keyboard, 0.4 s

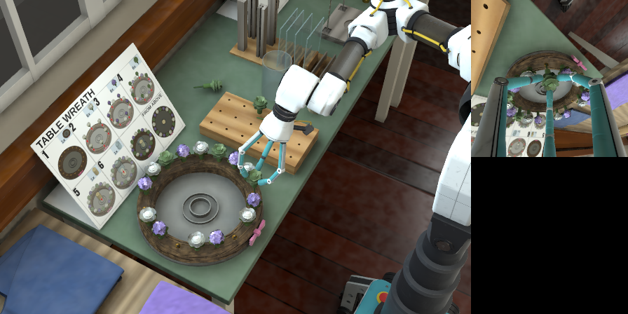R 42 1324 987, -32 93 -18, -31 -29 -91, 34, tips 0 -22 198, 21 13 199, -20 12 199. Base. Camera 2229, 0 78 62, 100 1 0

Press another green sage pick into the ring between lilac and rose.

> f10 x15
